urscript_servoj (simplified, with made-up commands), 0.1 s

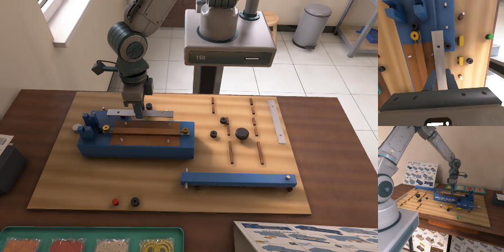R joints 4 39 -35 106 30 45 35, 487 -255 112, 0 0 -100, -100 1 0, 23. Torso joints 531. Base. Camera 978 -125 646, -63 2 -77, 0 100 3
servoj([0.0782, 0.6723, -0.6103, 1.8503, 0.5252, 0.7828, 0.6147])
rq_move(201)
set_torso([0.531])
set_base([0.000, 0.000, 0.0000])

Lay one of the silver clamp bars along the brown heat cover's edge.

servoj([0.0448, 0.6919, -0.5994, 1.8280, 0.5335, 0.7854, 0.6582])
rq_move(226)
set_base([0.000, 0.000, -0.0004])
